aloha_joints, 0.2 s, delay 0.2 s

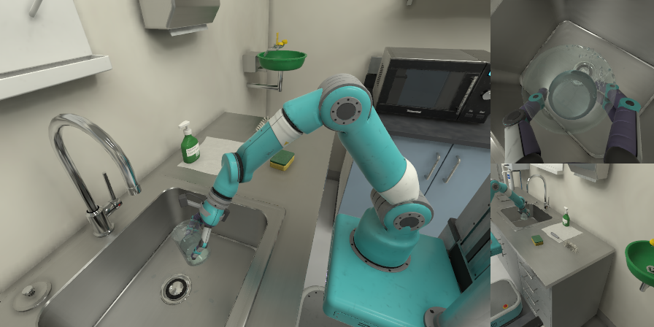R joints -14 30 106 55 31 5, 510 204 928, 35 50 -79, 65 -74 -18, 62, tips 0 -40 122, 10 37 123, -10 36 123. Torso joints 524. Camera 235 493 1429, 33 -76 -57, -92 -38 -2
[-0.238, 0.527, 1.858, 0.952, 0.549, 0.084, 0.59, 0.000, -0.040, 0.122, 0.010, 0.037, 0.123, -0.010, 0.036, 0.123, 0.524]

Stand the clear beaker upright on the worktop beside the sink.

[-0.164, 0.351, 2.016, 1.304, 0.475, -0.351, 0.45, 0.000, -0.016, 0.118, 0.010, 0.017, 0.120, -0.010, 0.016, 0.120, 0.524]
